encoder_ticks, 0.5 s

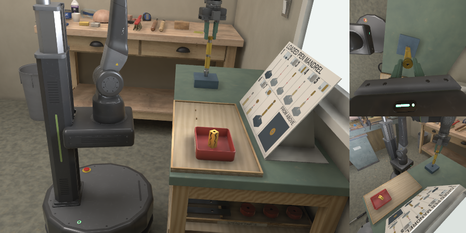R joints -12 17 67 0 96 -87, 506 25 1063, 0 0 -100, 99 15 0, 27. Torso joints 289. Camera 109 -1314 1346, 17 88 -44, 98 -16 6
1915,2240,2805,2045,3144,1057,27,289

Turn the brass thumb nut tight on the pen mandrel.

1915,2240,2803,2045,3147,1040,0,289
